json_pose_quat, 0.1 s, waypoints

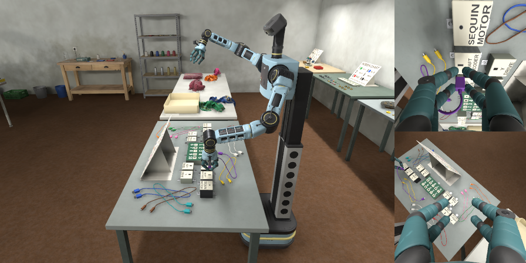R 571 -361 594, 39 40 -83, 71 -71 0, 40, tips 19 -28 131, 19 28 131, -19 28 131, -19 -28 131. L 464 395 136, 0 -30 -95, 100 0 0, 5, tips 19 11 131, 19 -10 131, -19 -15 132, -19 14 132. Base. Camera 468 1534 888, 5 -90 -43, -100 -4 -2
{"right": {"position": [0.571, -0.361, 0.594], "rotation": [0.113, -0.883, -0.367, -0.269], "gripper": 0.040, "thumb": [0.019, -0.028, 0.131], "index": [0.019, 0.028, 0.131], "middle": [-0.019, 0.028, 0.131], "ring": [-0.019, -0.028, 0.131]}, "left": {"position": [0.464, 0.395, 0.136], "rotation": [0.107, 0.699, 0.699, -0.109], "gripper": 0.005, "thumb": [0.019, 0.011, 0.131], "index": [0.019, -0.010, 0.131], "middle": [-0.019, -0.015, 0.132], "ring": [-0.019, 0.014, 0.132]}, "base": [0.000, 0.000, 0.000]}

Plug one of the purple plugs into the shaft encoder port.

{"right": {"rotation": [0.111, -0.883, -0.367, -0.270], "thumb": [0.019, -0.029, 0.131], "index": [0.019, 0.028, 0.132], "middle": [-0.019, 0.028, 0.132], "ring": [-0.019, -0.028, 0.132]}, "left": {"position": [0.464, 0.393, 0.097], "rotation": [0.114, 0.697, 0.698, -0.121], "index": [0.019, -0.011, 0.131], "middle": [-0.019, 0.024, 0.108], "ring": [-0.019, -0.024, 0.107]}, "base": [-0.001, 0.000, 0.000]}
